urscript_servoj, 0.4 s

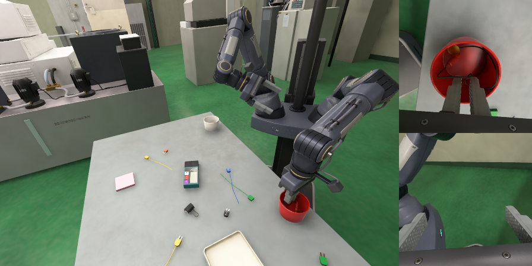R joints 1 12 -6 107 44 78 84, 387 -103 286, -7 89 -45, 94 -10 -33, 110. L joints -11 71 18 43 -33 76 -94, 637 12 60, -2 -7 -100, 85 -53 2, 11. Torso joints 531. Base. Camera 1113 -42 601, -74 -40 -54, -43 90 -8
servoj([0.0208, 0.2046, -0.1122, 1.8723, 0.7757, 1.3615, 1.4696]) # right
rq_move(0) # right
servoj([-0.1939, 1.2473, 0.3120, 0.7450, -0.5729, 1.3199, -1.6322]) # left
rq_move(230) # left
set_torso([0.531])
set_base([0.000, 0.000, 0.0000])

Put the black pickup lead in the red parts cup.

servoj([0.0206, 0.2038, -0.1121, 1.8731, 0.7756, 1.3612, 1.4695]) # right
servoj([-0.2231, 1.1603, 0.2798, 0.8177, -0.5632, 1.2915, -1.4449]) # left
set_base([0.000, 0.000, -0.0001])
